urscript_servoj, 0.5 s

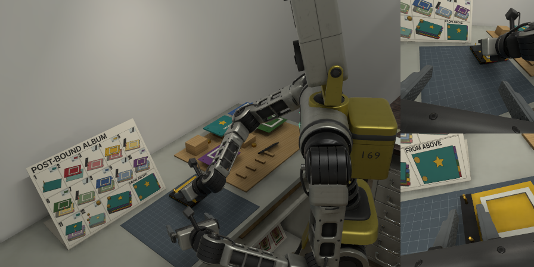R joints 57 13 -95 85 8 -95 -68, 514 -87 44, 69 -39 -61, -49 -87 0, 31. L joints -4 9 11 114 -110 76 -61, 425 147 126, 50 -78 -37, -84 -54 0, 110. Torso joints 464. Base. Camera 134 1005 973, 22 -83 -51, -97 -21 -8
servoj([0.9908, 0.2339, -1.6633, 1.4913, 0.1475, -1.6499, -1.1911]) # right
rq_move(183) # right
servoj([-0.0778, 0.1507, 0.1993, 1.9841, -1.9232, 1.3283, -1.0572]) # left
rq_move(0) # left
set_torso([0.464])
set_base([0.000, 0.000, 0.0000])

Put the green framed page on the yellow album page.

servoj([1.0169, 0.5439, -1.6640, 1.8869, 0.1543, -1.7389, -1.1867]) # right
rq_move(165) # right
servoj([-0.0771, 0.1514, 0.1998, 1.9857, -1.9232, 1.3293, -1.0553]) # left
set_base([0.000, 0.000, 0.0003])
